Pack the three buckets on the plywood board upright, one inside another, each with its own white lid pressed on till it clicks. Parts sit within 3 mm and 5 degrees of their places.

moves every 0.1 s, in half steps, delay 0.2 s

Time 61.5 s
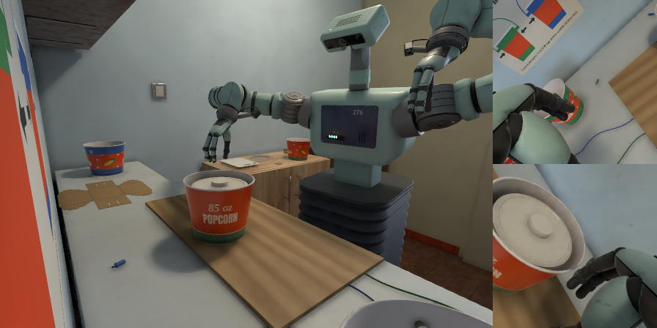C512 R482540444499600498444498417043t512512604i518568606m503567605e477494540 L585501379500600500571500570080t513510603i518411604m503410605e672474376

R494568565503500499500
R495574550
R498576533
R500568521
R501548510
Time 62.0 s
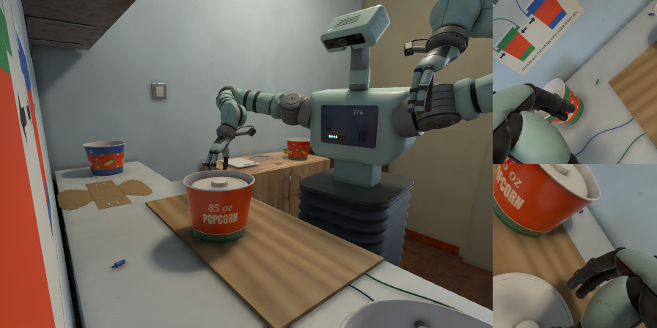C512 R480559462500600500444499417043t512512604i518568606m503567605e483496553 L585501379500600500571500570080t513510603i518411604m503410605e672474376

R503528504
hold
hold
R502496501
hold
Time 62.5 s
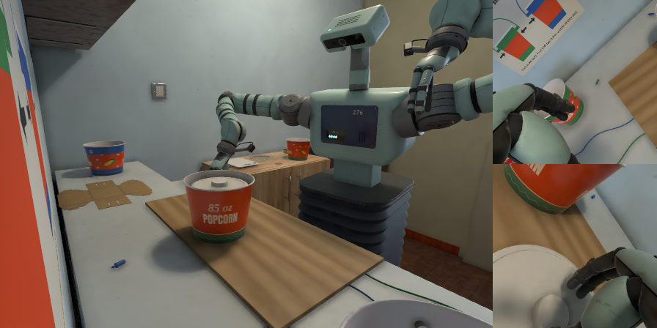C512 R480568464500600500444500417043t512512604i518568606m503567605e483500553 L585501379500600500571500570080t513510603i518411604m503410605e672474376

hold
hold
R501498498
hold
R502496501
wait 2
R502508501
R502518501
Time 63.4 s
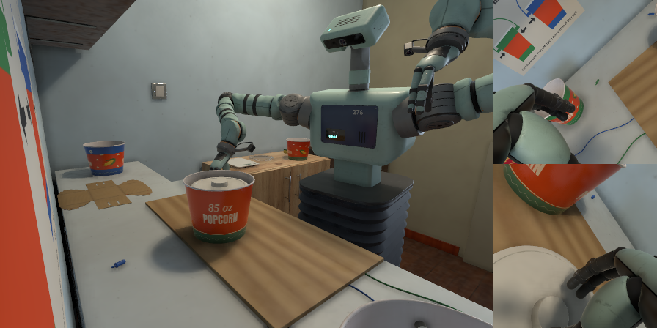C512 R480568464500600500444500417043t512512604i518568606m503567605e483500553 L585501379500600500571500570080t513510603i518411604m503410605e672474376

R501518503
R503516504
R504510502
R502504501
hold
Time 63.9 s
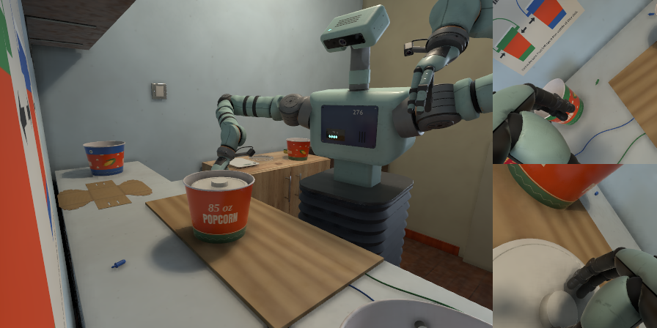C512 R480573464500600500444500417043t512512604i518568606m503567605e482503553 L585501379500600500571500570080t513510603i518411604m503410605e672474376

R502498501
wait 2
Rt500505501i499495500m500495500
hold
Ri500495500m500495500
Rt501500500i500494500m500495500
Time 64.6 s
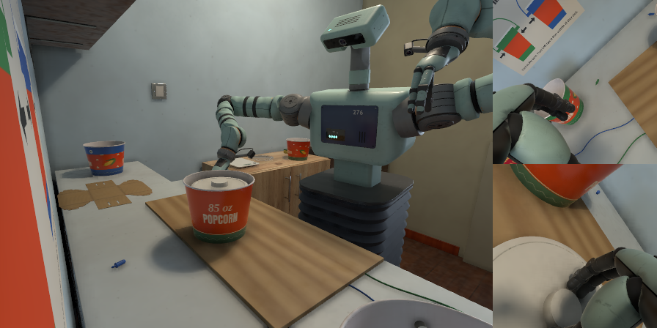C512 R480574464500600500444500417037t512514605i518564606m503564605e482503552 L585501379500600500571500570080t513510603i518411604m503410605e672474376

Rt501503499i500497499m500499499
Rt501509498i500495499m500498499
Rt501515497i500494498m500498499
Ri500493499
R502490501t500513498i499492498m501496499
